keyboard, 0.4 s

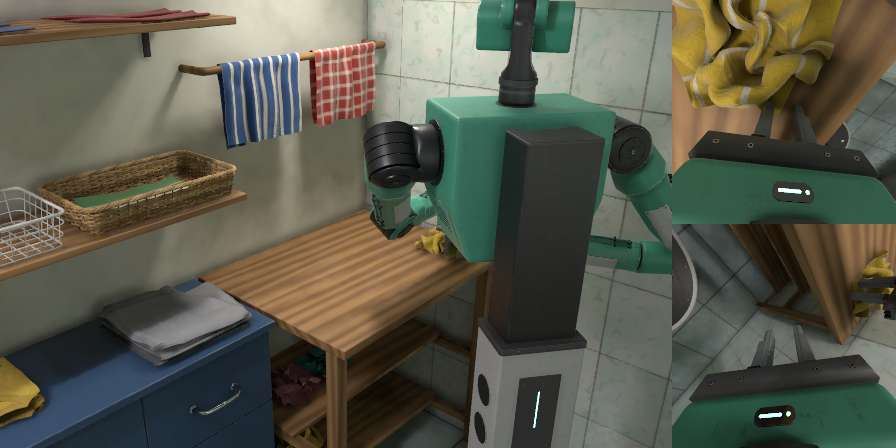R 458 843 1627, -20 81 55, -27 -58 77, 28. L 370 874 1882, -2 100 2, 86 3 -51, 28. Base. Camera 894, 0 38 92, 100 0 0

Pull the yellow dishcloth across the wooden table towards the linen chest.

L> f4
